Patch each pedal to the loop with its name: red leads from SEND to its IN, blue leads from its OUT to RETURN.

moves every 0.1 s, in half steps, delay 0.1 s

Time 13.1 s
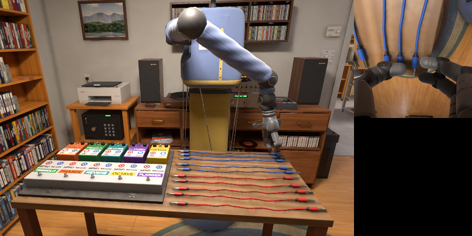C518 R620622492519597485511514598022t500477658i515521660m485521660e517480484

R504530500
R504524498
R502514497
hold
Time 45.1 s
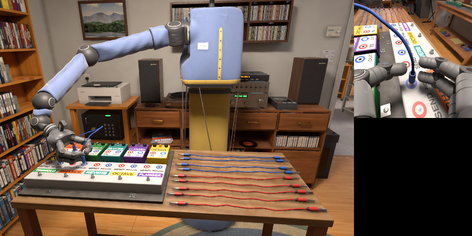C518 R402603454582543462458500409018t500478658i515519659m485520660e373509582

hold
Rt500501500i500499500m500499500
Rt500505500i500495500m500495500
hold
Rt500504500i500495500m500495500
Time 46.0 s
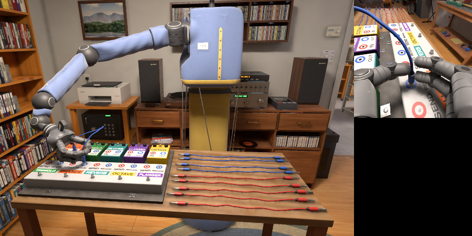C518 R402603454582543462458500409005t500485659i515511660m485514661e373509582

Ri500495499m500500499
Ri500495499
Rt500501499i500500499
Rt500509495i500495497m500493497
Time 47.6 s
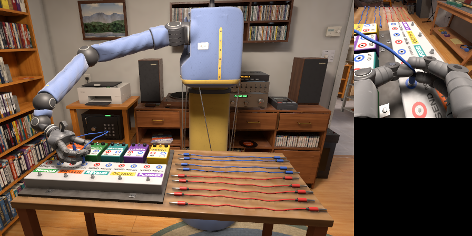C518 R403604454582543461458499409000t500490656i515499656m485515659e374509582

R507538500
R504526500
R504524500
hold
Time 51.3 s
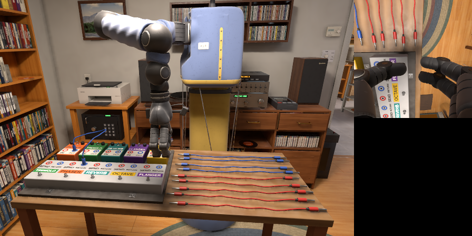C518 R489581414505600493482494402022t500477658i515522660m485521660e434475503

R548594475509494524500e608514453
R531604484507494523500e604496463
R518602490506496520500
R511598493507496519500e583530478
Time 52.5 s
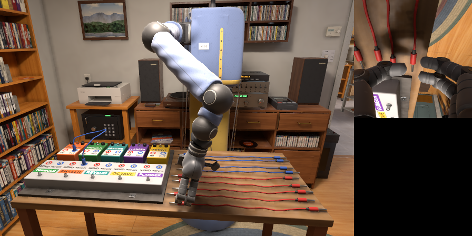C518 R503619407475597506491503400022t500477658i515522660m485521660e483489486

hold
R502506497
R500506496
hold
hold
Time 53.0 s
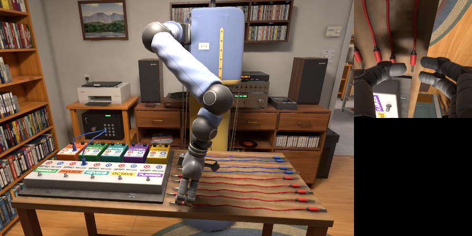C518 R503620407475597506491503400022t500477658i515522660m485521660e483489486

hold
R502518497
R501530498501502503500
R501536498
R502532497
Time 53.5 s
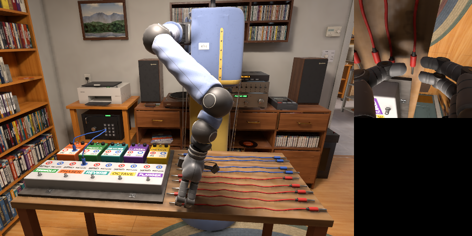C518 R503622407475597506490504401022t500477658i515522660m485521660e484492486

R499530497
R501524498
R502514497
hold
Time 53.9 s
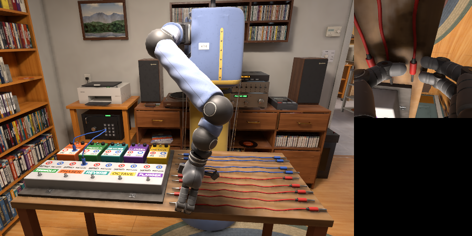C518 R503628407474596506490504401022t500477658i515522660m485521660e486496486

hold
Rt500504500i500496500m500495500
Ri500495500
Rt500504500m500495499
Rt500503500i500496500m500495499
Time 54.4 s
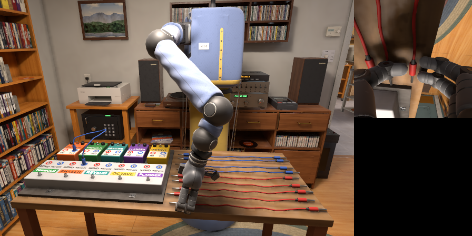C518 R503628407474596506490503401016t500480658i515519660m485518660e486496486

Rt500503500i500496500m500495500
Rt500503500i500496500m500495500
Rt500504500i500496500m500495500
Rt500501500i500496500m500499500
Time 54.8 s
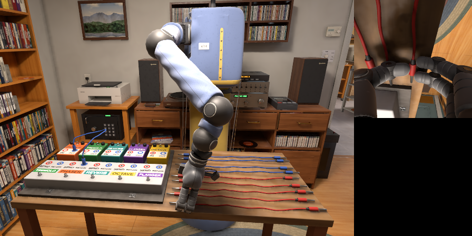C518 R503628407474596506490503401008t500483659i515514660m485513660e486496486

Rt500499500i500496501
Rt500505497i500497498m500495497
Rt500511493i500493495m500491495
Rt500516490i500490493m500488493
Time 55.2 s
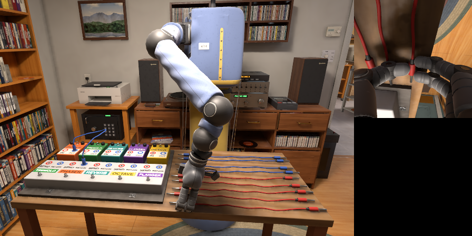C518 R503628407474596506490503401006t500483659i515511661m485512660e486496486

R499504497
R500492496501500498500i500489493m500487493
R502472497499502495500
R508434498494504487500e406428509
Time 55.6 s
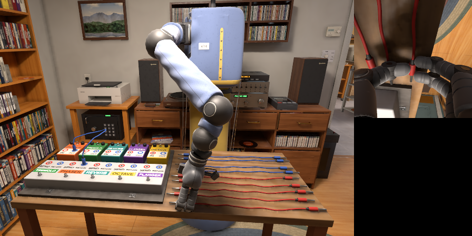C518 R503628407474596506490503401006t500484659i515512660m485512660e486495486

R514396497490504478500e373402517
R523354497489506468500e351388534
R532326498489508461500e343396548
R542326497487510455500e339416562
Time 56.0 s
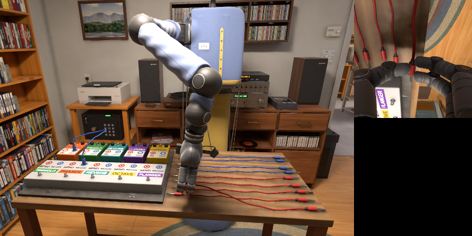C518 R506606407489599500487498401006t500484659i515512660m485512660e466478489

R550346495485510447500e341454570
R559372496485512440500e344492576
R566388495485512435500e357522577
R573408495486510433500e367550576
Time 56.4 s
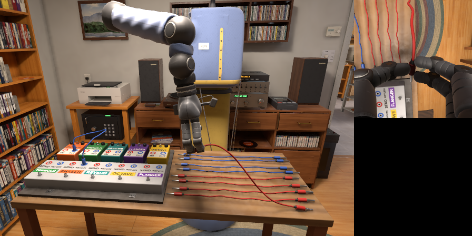C518 R517572407523596487477492403006t500484659i515512660m485512660e438468501

R576430494487510436500
R579446494490508440500
R583458494493506446500
R584460492494506456500e458572538
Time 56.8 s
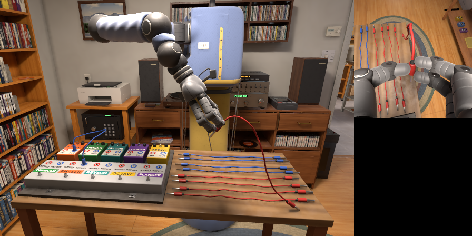C518 R534554406560576475467495406006t500484659i515512660m485512660e420480511

R583462494495504466500e477548519
R580462495496502476500e490526508
R576460494
R570456493
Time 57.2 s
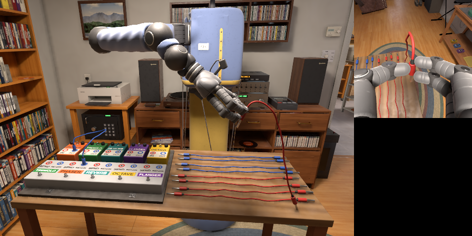C518 R551544405575559471464500407006t500484659i515512660m485512660e420490512

R557460495
R540458496
R520460498
R496460502e471474520
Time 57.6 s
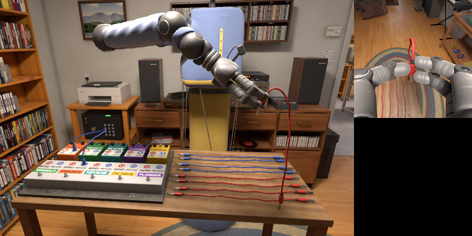C518 R563534404576558470464500407006t500484659i515512660m485512660e426487508

R473460510e455470529
R453458520501500498500i500488492m500487494
R440462534
R429468541
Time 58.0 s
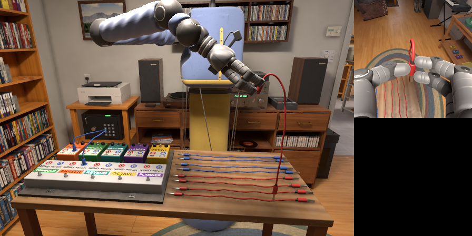C518 R558524407576557470463500407006t500484659i515512660m485512660e421482511

R419476545e411482575
R407488546e406486586
R395494551e402494597
R386502550e402498604
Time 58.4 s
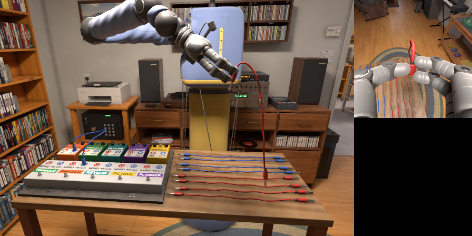C518 R543518416576557469463500407006t500484659i515512660m485512660e406479524

R381504550e406500609
R377506552e409500616
R376504551e414498619
R376504547e421496618
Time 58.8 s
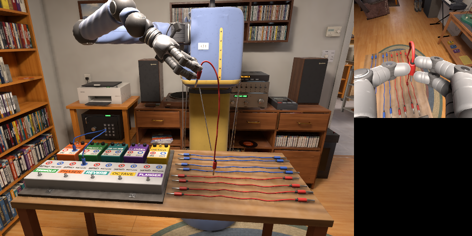C518 R514517430576557469463500407006t500484659i515512660m485512661e389479543

R376504542e434496617
R373506533e444496611
R373512521e452494599
R374522511e459496587
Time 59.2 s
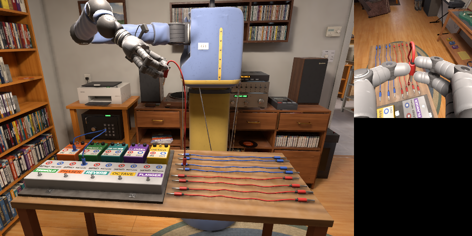C518 R487517440576557470463500407006t500484659i515512660m485512661e378478563

R376530507e464500579
R376540507e473502575
R380546509e475504569
R381552508e475504560
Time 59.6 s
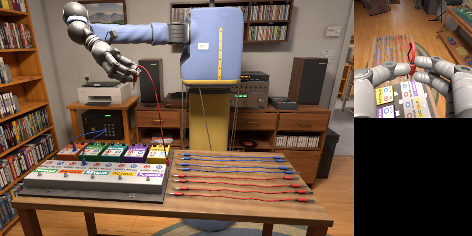C518 R460523444577557470463500407006t500484659i515512660m485512661e372478575

R386556503e484506549
R401572494501500498500e488514532
R419592484499500495500e492524521
R427608477496502491500e494536513
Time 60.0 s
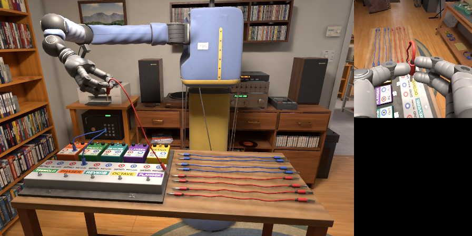C518 R435535445577556470464500407006t500484659i515512660m485512661e370480581

R432610477496504488500t500516490i500488493m500486492e499540513
R429610483492504486500
R427612489491504483500t500511494i500489495m500495498
R419596507491506480500
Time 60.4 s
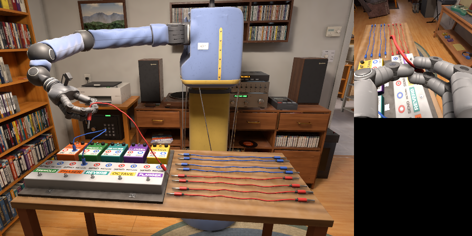C518 R419558442582548468463500407000t500491656i515509658m485502655e372489578

R409584527492506479500m500495499
R402574542493504481500t500511494i500488495
R405574545493504484500m500495498
R427576540494504487500i500487494m500494497
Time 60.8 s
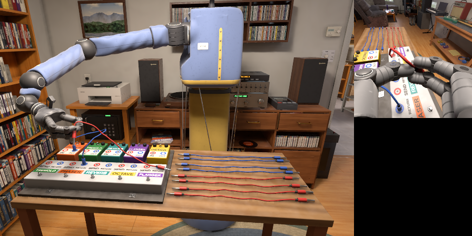C518 R400575447587533463460500408000t500491657i515510659m485501656e372500579

R454582533496502491500t500512492
R477578523i500486493
R489570514499500497500t500511493i500487494m500495498
R495556509t500508495i500490495m500497499
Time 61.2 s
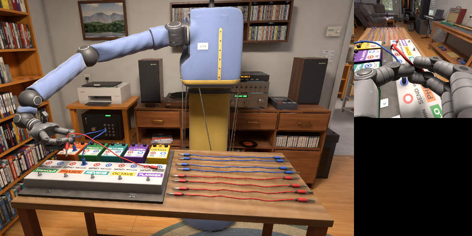C518 R388591455588526461459500409000t500491657i515510660m485501656e375510579

R501542503
R503524499
R503512499
hold
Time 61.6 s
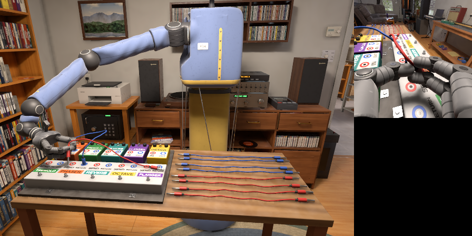C518 R387600457588525461459500409000t500491657i515509660m485501657e377515577

R501502498502502501500
hold
hold
hold
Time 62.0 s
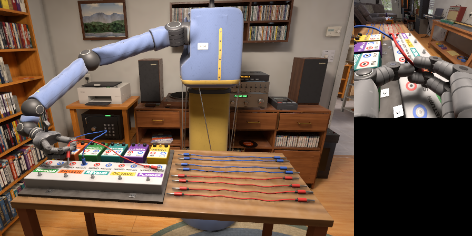C518 R387600457588526460458500409000t500491657i515509660m485501657e376515578

hold
R504502498
R504500498
R503500499
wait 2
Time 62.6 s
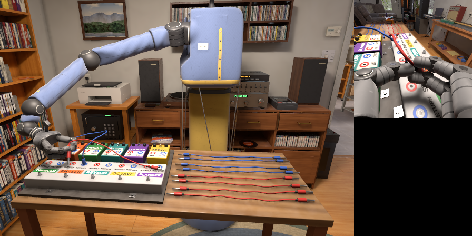C518 R387600457588526460458500409000t500491657i515509660m485501657e376515578

hold
R502500497506498501500
R504498498515498502500
R504498498525496506500t500509494i500489495m500496498
